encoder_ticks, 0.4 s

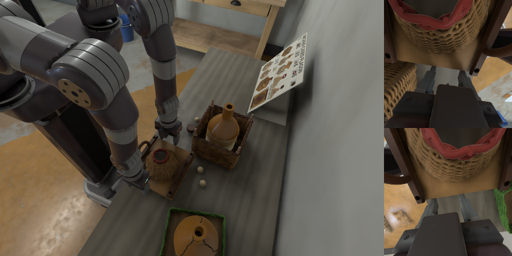R joints -3 65 22 101 6 -8 -90, 355 -179 56, -2 -2 -100, 100 -6 -2, 54. L joints -25 65 24 90 -3 2 -66, 367 48 56, -2 1 -100, -100 6 2, 55. Torso joints 893. Base. Camera 603 -359 766, -19 56 -80, 93 38 4
2017,2793,2303,3198,2118,1955,1024,54,1767,2788,2325,3073,2016,2068,1298,55,893,0,0,2048

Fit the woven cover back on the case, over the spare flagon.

2007,2722,2284,3268,2026,1969,1116,54,1771,2717,2308,3152,2024,2064,1283,55,893,0,0,2048
